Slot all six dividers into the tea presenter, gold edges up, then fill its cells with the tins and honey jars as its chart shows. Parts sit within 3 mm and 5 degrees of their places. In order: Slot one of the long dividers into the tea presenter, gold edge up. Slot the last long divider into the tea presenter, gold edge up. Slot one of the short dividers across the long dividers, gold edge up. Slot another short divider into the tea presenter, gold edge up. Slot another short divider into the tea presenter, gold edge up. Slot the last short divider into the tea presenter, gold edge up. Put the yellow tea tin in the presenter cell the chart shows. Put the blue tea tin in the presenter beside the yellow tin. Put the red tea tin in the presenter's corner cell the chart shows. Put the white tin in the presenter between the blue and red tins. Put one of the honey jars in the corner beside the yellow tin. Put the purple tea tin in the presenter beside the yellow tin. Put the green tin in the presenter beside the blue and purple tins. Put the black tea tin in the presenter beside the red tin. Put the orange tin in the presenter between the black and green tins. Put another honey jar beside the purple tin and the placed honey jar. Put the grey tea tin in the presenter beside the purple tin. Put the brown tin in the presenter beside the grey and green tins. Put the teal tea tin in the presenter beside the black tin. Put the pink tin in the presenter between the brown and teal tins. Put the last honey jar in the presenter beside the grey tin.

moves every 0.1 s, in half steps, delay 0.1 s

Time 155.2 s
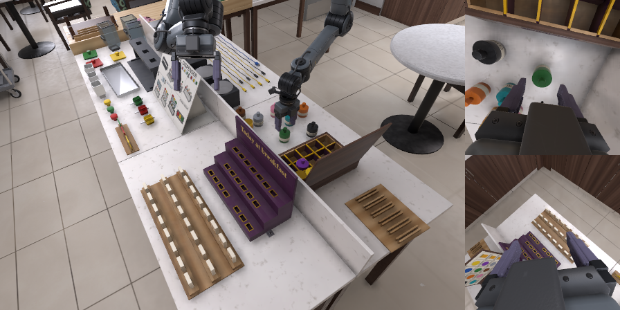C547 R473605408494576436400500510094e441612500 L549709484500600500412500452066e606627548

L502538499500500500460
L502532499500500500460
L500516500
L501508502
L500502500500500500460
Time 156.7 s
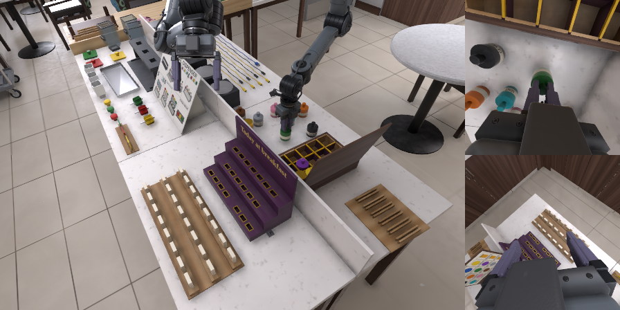C547 R473605408494576436400500510094e441612500 L550710482500600500412500453016e605627548

L529440439
L536446430
L541458423
L544472417
L545484414
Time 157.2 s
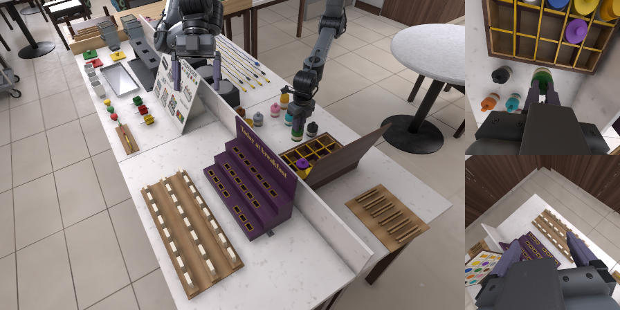C547 R473605408494576436400500510094e441612500 L560696464500600500412500452016e599628546

L545494414
L541506423
L533516434
L525522455
L516522472
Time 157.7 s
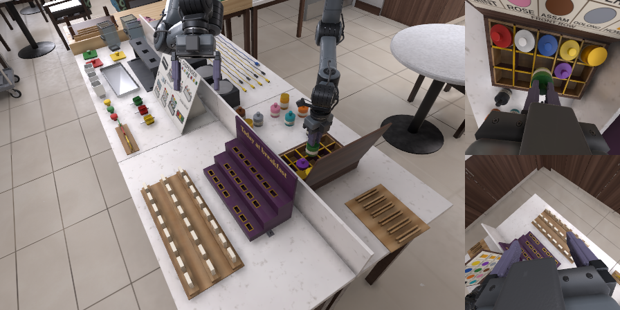C547 R473605408494576435400500510094e441612500 L571697442500600501412500452016e592630529

L507516489
hold
hold
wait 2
L500506500
L500516500
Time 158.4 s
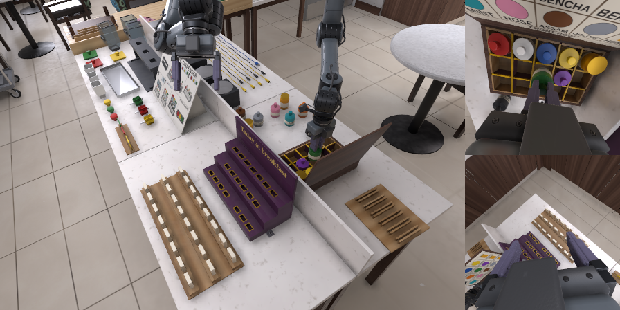C547 R473605408494576436400500510094e441612500 L572700441500600500412500452016e592630528

L500528500
L501536497
L502540499
L500540500
L498530501
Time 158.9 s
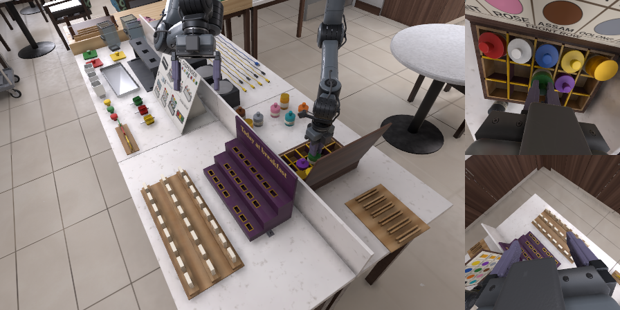C547 R473605408494576436400500510094e441612500 L572709441500600500412500452016e593630525

L500518500
L500510500
hold
hold
L498500501500500500540
L498500501500500500540
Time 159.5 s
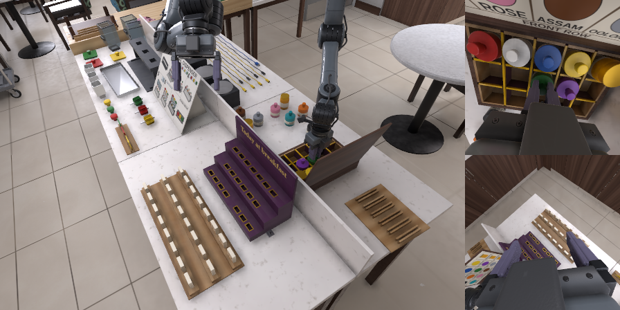C547 R473605408494576436400500510094e441612500 L572712441500600500412500452016e593630524

L498500501500500500540
L500498500500500500540
L500498500500500500528
L500494500500502500500
L502480508500504500500
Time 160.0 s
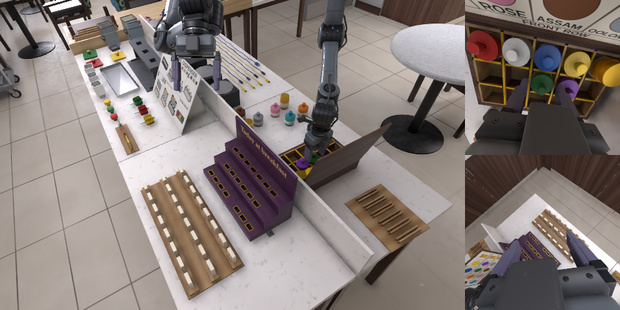C547 R473605408494576436400500510094e441612500 L572712441500600500412500452063e593630524

L505468520498510501500
L509472543500518500500
L511480563500528500500
L515490577500534500500
L518496582500536500500
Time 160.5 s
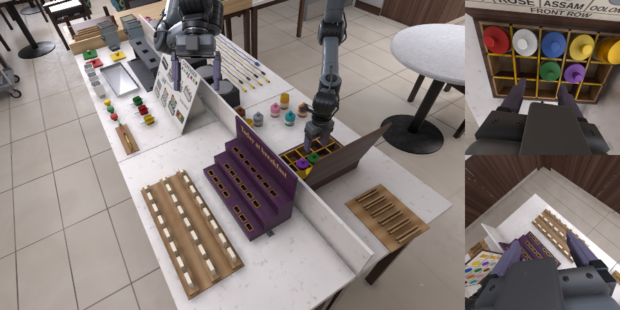C547 R473605408494576436400500510094e441612500 L574705452500600500405500469066e597629539

L517500585500538500500
L514502584500538500500e537484567
L517502585502538499500e542480561
L518502582502538499500e543476558
L515506581501536502500e547472553
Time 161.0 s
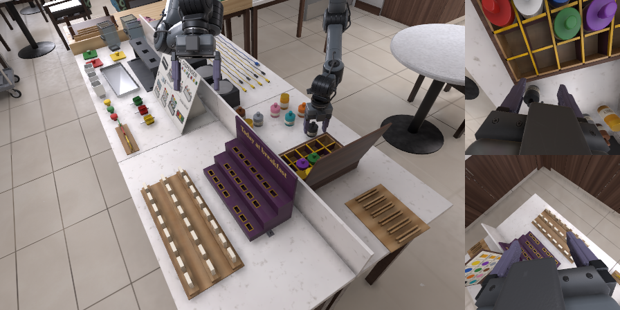C547 R473605408494576436400500510094e441612500 L578705475500600500400500505066e608624558

L514510575501534502500e554472540
L512514556500526500500e551478524
L507518535500516500500e537486508
L501512518
L501504506500502500500
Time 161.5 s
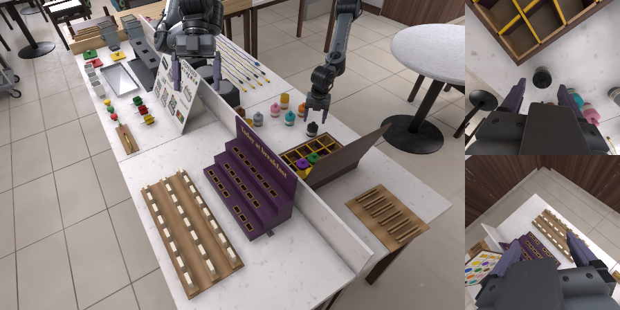C547 R473605408494576436400500510094e441612500 L581709491500600500404500529066e619619563

hold
hold
L499520498500500500460
L502538499500500500460
L502532499500500500460
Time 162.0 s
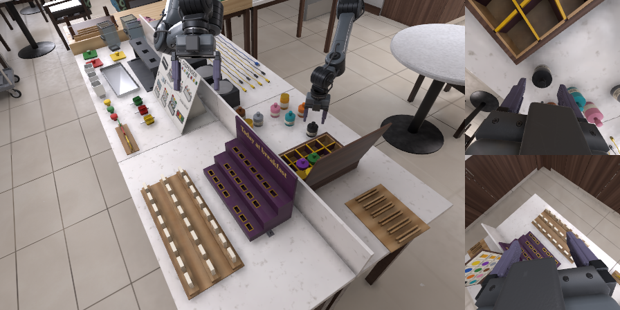C547 R473605408494576436400500510094e441612500 L581711491500600500404500529066e620619562

L500516500
L500506500500500500460
L502502499500500500461
hold
hold
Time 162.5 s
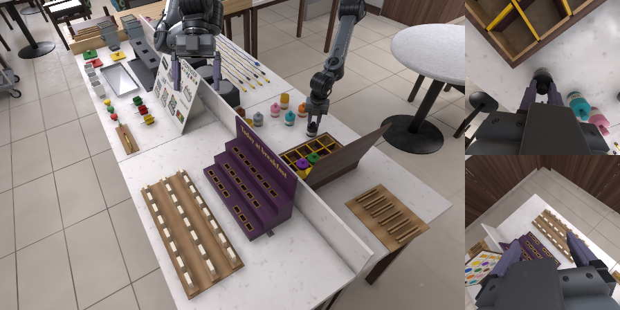C547 R473605408494576436400500510094e441612500 L582715491500600500404500529024e621620560

hold
hold
L500496500
L499492498
L501478497500498500500
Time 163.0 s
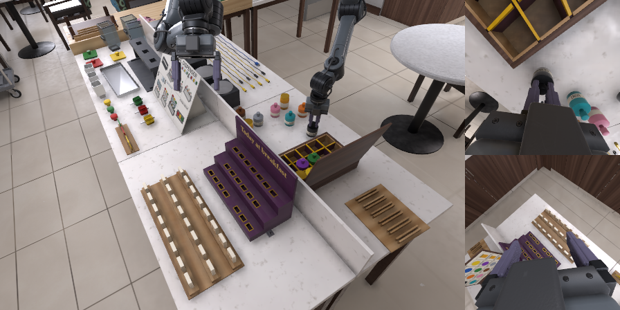C547 R473605408494576436400500510094e441612500 L582715491500600500404500529016e621620560

L504460491500494500500
L509442476500486500500
L515430459500480500500
L519432449500474500500
L523446447502468499500
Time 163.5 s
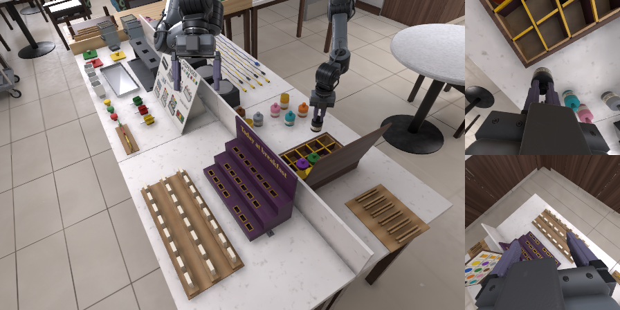C547 R473605408494576436400500510094e441612500 L585699483499600500401499514016e604622566

L523468445502466499500
L522488443500464500500
L522498443499464498500
L522500443499464498500
L524500442500464500500
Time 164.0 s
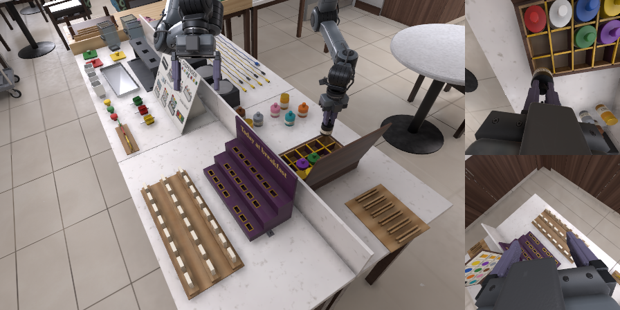C547 R473605408494576436400500510094e441612500 L590695469500600500401500484016e593626557

L522500443500464500500
L519502449499468498500
L516508460499474498500
L512518472500482500500
L508526482500488500500
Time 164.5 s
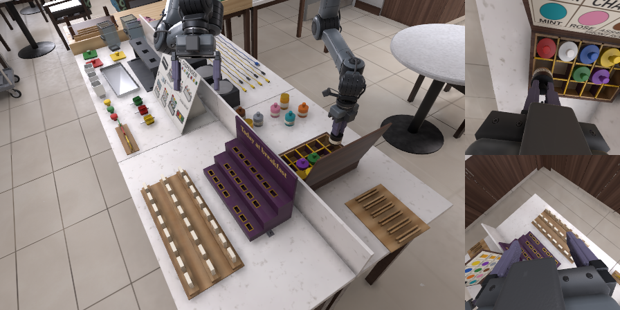C547 R473605408494576436400500510094e441612500 L596697455500600500411500455016e593629543

L504518491
hold
hold
hold
hold
L501508502
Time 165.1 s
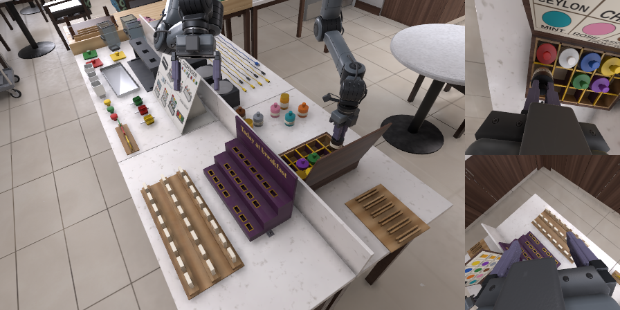C547 R473605408494576436400500510094e441612500 L597699454500600500412500453016e594629542

L501516502
L501528502
L500536500
L499542498
L500540500
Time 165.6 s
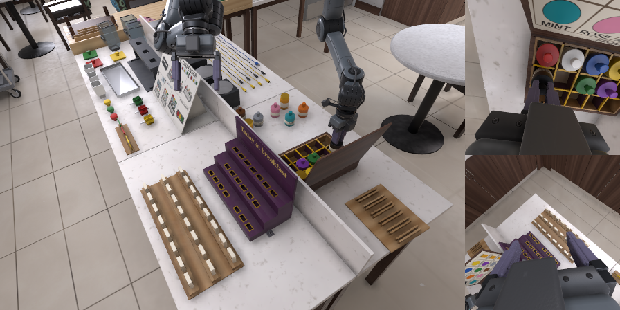C547 R473605408494576436400500510094e441612500 L597708454500600500412500453016e597629541

L500530500
L500518500
L499508498
hold
hold
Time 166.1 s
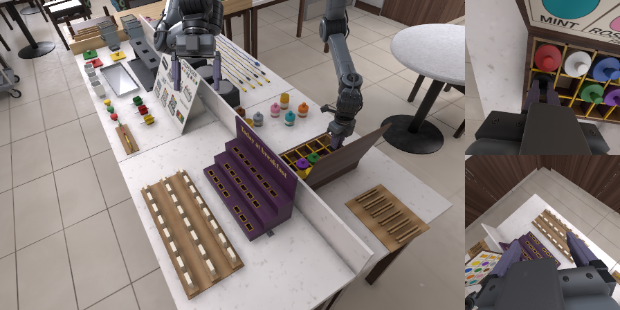C547 R473605408494576436400500510094e441612500 L597712454500600500412500452016e599629539

L500500500500500500540
L500500500500500500540
L500500500500500500540
L500498500500500500540
L500498500500500500535
L499494503
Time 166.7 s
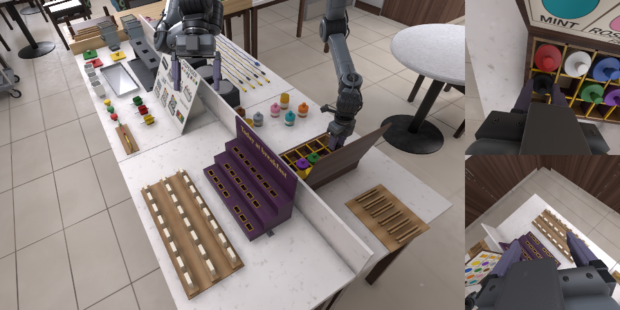C547 R473605408494576436400500510094e441612500 L597712454501600500412501452045e599629539

L497482511500504500500
L495470524500508500500
L489470548500514500500
L481480574501522502500
L474490594501530502500
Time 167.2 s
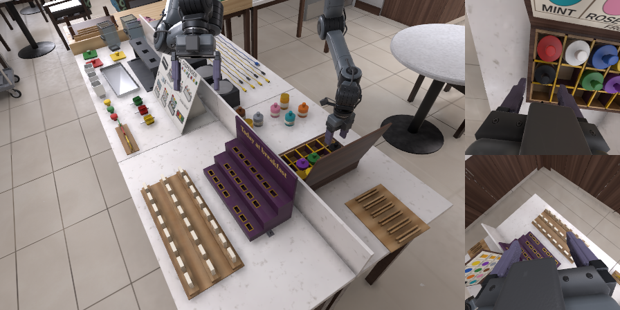C547 R473605408494576436400500510094e441612500 L595706462500600500408500460065e597628551

L473496601500532500500
L474498606500532500500e555464582
L474500606500532500500e569458571
L474502603500532500500e580452558
L473502604500534500500e591448542
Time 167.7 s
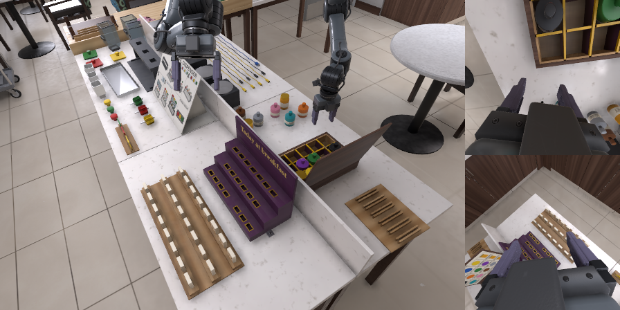C547 R473605408494576436400500509094e441612500 L587705490501600500401501490065e613617572

L473502604501534502500e600448520
L473502604501532502500e601450499
L474506598500530500500e590458480
L476510590500528500500e569470471
L482514568501522502500e540484474
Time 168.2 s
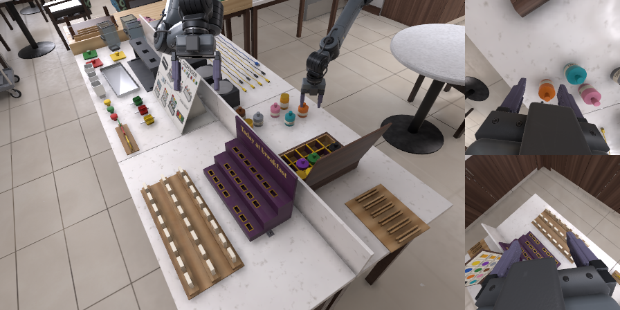C547 R473605408494576436400500510094e441612500 L580706516500600500402500517065e635606572

L490518543501514502500
L495512519
hold
hold
hold
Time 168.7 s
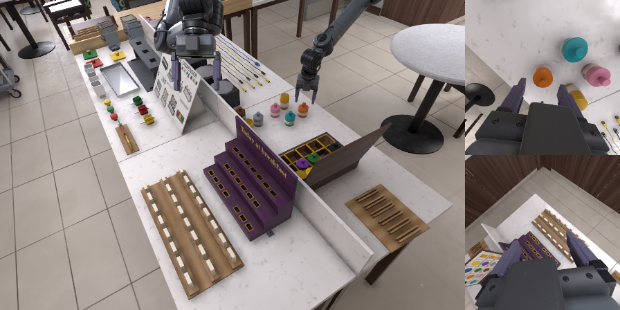C547 R473605408494576436400500510094e441612500 L578709526500600500404500529065e641604568

L497520499500500500460
L497538499500500500460
L497532499500500500460
L498516501
L500506500
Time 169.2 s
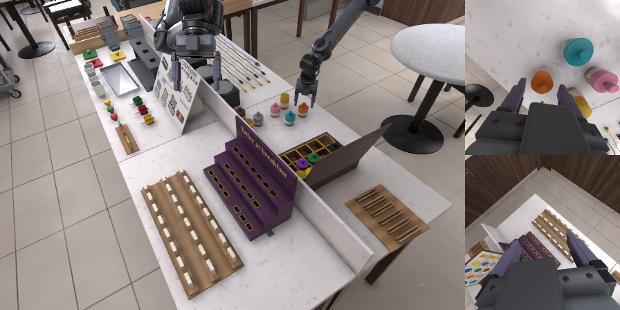C547 R473605408494576436400500510094e441612500 L577715526500600500404500529055e638607567

L500502500500500500460
L500500500500500500460
hold
hold
hold
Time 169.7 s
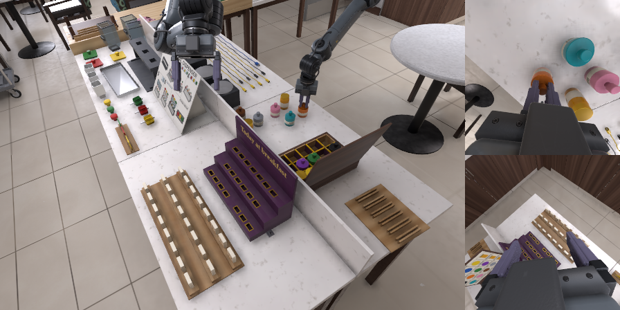C547 R473605408494576436400500510094e441612500 L577715526500600500404500529017e638607567

L500496500
L502492499
L501480495
L502464487500496500500
L502446471500490500500
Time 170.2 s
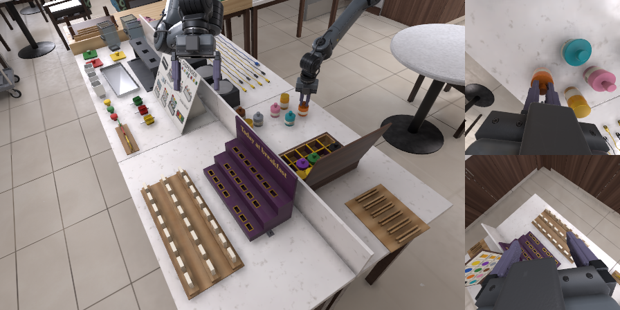C547 R473605408494576436400500510094e441612500 L577712525500600500404500528016e639606567

L503436454500486500500
L503436438500482500500
L505442425500480500500
L506462420500478500500
L507484417499476498500
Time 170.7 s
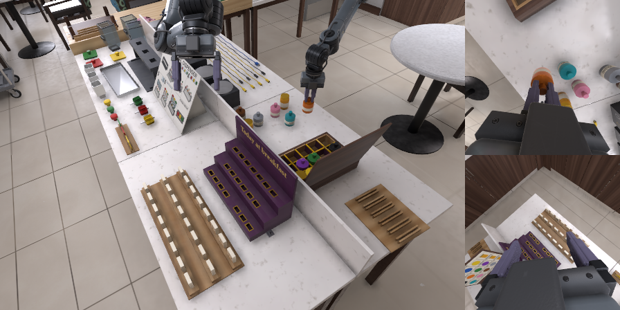C547 R473605408494576436400500510094e441612500 L579696510499600500401499513016e631606576

L508496407499474498500
L511498399500472500500
L508500398500470500500
L508500398499470498500
L511498396499472498500
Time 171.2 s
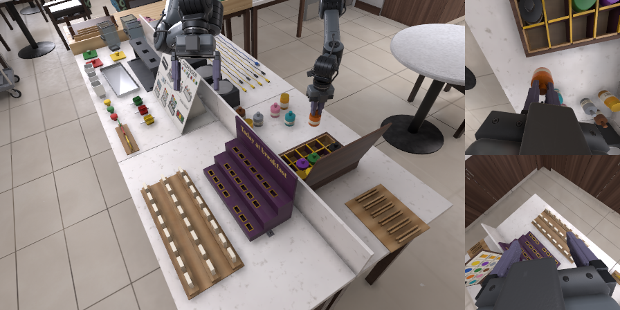C547 R473605408494576436400500510094e441612500 L581695481500600500401500484016e600622567

L508498398500472500500
L508500398500472500500
L508500403499472498500
L506504415499476498500
L505510432500480500500
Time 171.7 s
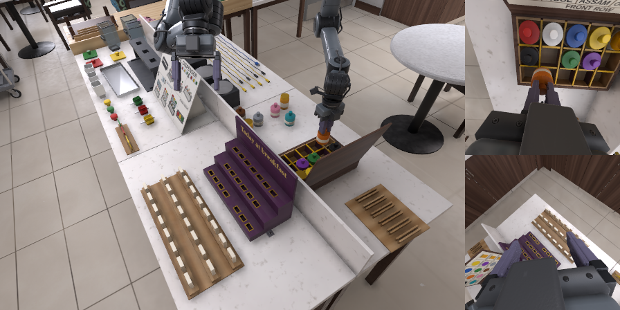C547 R473605408494576435400500510094e441612500 L584696454500600501409500459016e594629543

L505518453498486501500
L503524473498492501500
L501518490
hold
hold
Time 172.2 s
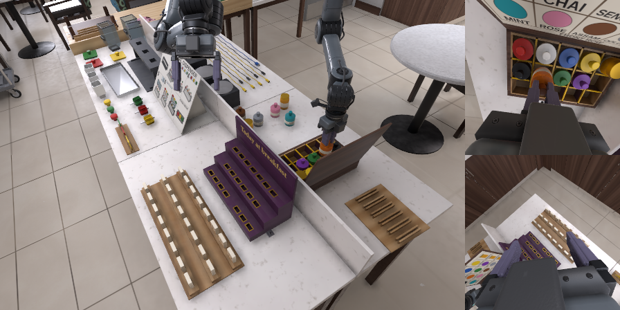C547 R473605408494576436400500510094e441612500 L584700447500600500412500452016e593630536

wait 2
L500506500
L500514500
L500526500
L502536499
L500542500
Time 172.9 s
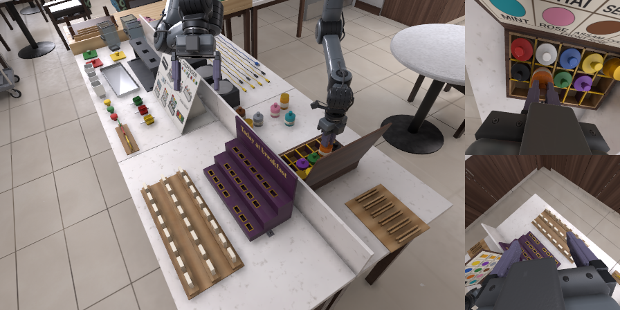C547 R473605408494576436400500510094e441612500 L584704448500600500412500453016e594630535

L500540500
L501530502
L501520502
hold
L499502498
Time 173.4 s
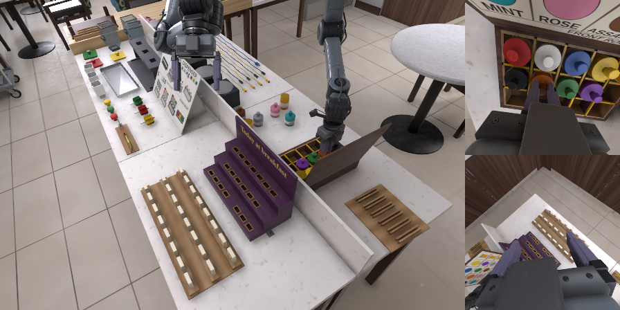C547 R473605408494576436400500510094e441612500 L584712448500600500412500453016e595630533

hold
hold
L499500498499500498538
hold
hold
hold
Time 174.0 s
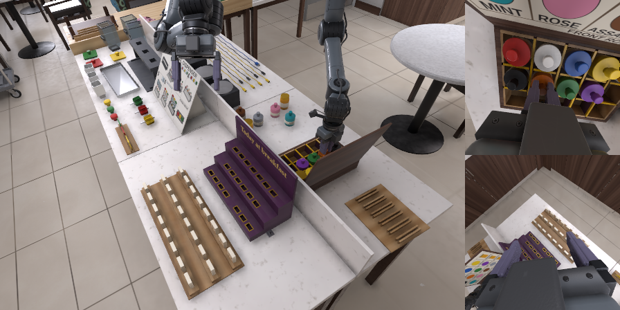C547 R473605408494576436400500510094e441612500 L584712448500600500412500453017e595630533

L500496500
L498492501
L495480507
L488470516
L471468531497504499500
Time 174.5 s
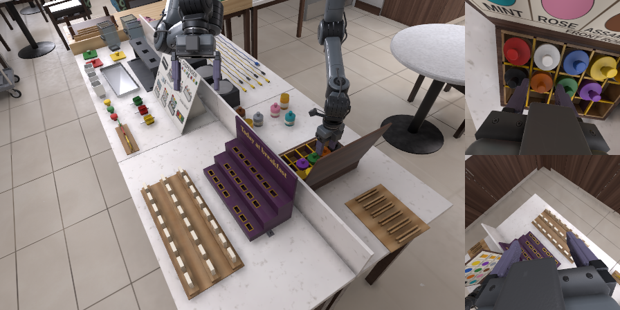C547 R473605408494576436400500510094e441612500 L584709448500600500412500453054e595630536

L451470540495506499500
L434482550494508497500
L422492553493508495500
L417498556491508496500
L414500555489508497500
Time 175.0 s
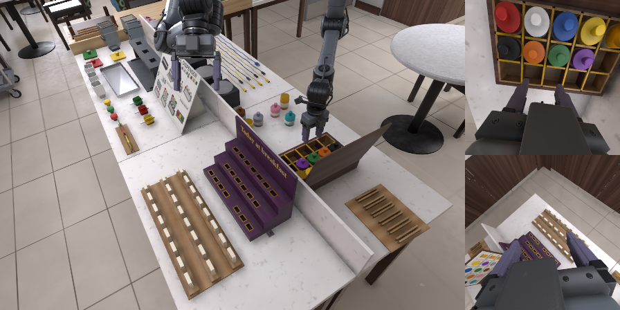C547 R473605408494576436400500510094e441612500 L569704459503600495409500457054e602628543

L414502555491508496500
L414502555491510496500
L412502556491510496500
L413504558491508496500
L412504556490508499500
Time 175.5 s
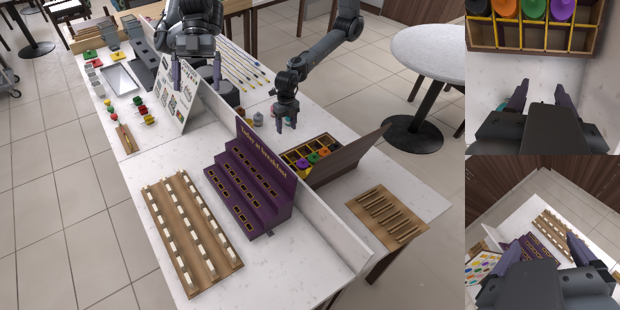C547 R473605408494576436400500510094e441612500 L543704475507598484406501465054e612627530

L413502558490510499500e471502434
L411502559492510498500e452502438
L415504557492510498500
L418508555495508499500
L427512550497508499500
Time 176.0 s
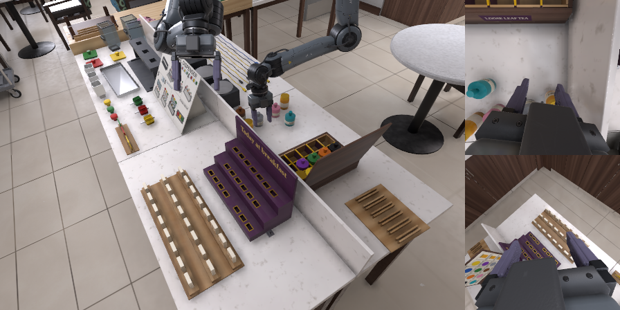C547 R473605408494576436400500510094e441612500 L522705489507596474404500472054e602628516

L445516537500506500500
L465516523
L485510511
L495502503500502500500
hold
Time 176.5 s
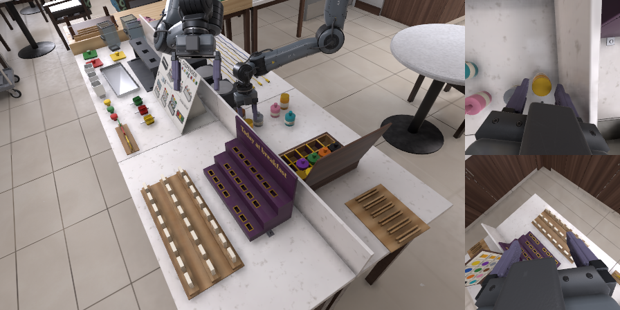C547 R473605408494576436400500510094e441612500 L509708497507596473403500476054e590628517

L500500500
L500504500
L500516500
L500528500
L500526500
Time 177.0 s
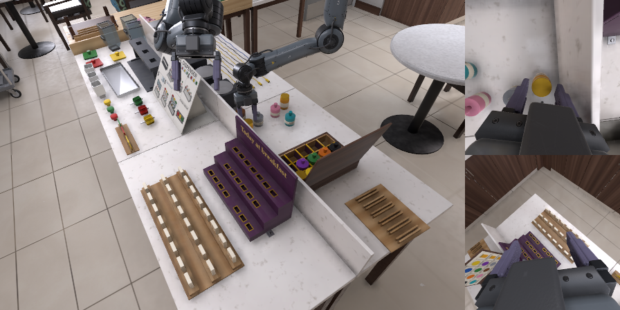C547 R473605408494576436400500510094e441612500 L509710497507596473403500477054e589628518

L499518503
hold
L500502500
hold
hold
L500500500500500500460
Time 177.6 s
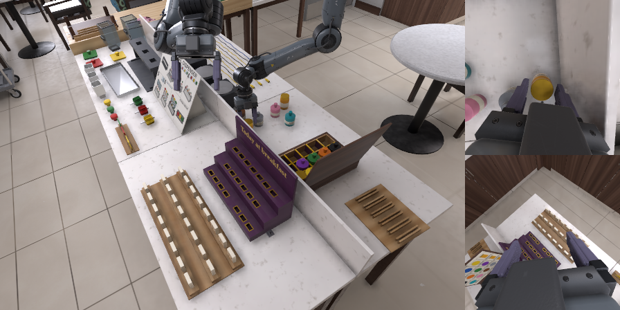C547 R473605408494576436400500510094e441612500 L509714498507596473403500477054e588629520

L500500500500500500460
L500500500500500500460
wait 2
L500500500501500502460
L501498497500500500490
L503482494500500500490
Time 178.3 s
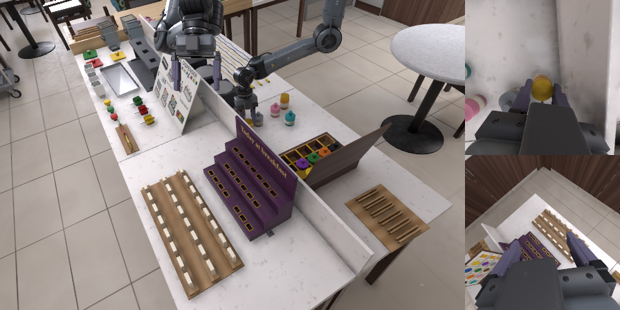C547 R473605408494576436400500510094e441612500 L509714497506596473403500477042e588629520

L507462484500500500490
L520444463
L531434445
L539434428
L542442422
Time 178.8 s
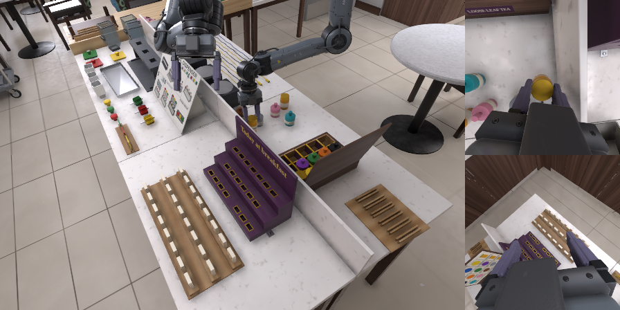C547 R473605408494576436400500509094e441612500 L516700486506596473403500477042e598627513

L546460415
L546480413
L550494411
L554498406
L555500403
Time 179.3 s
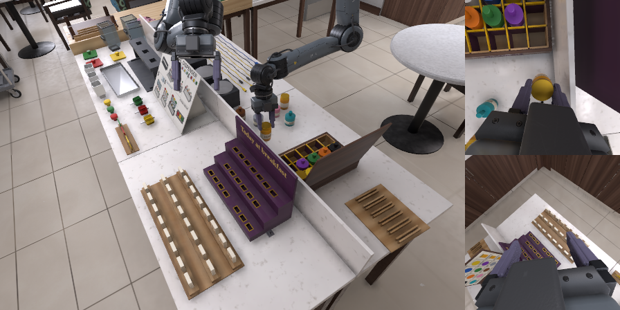C547 R473605408494576436400500509094e441612500 L528694464506596473403500477042e604627515

L553500404
L553498404
L553500404
L545504411
L538508422
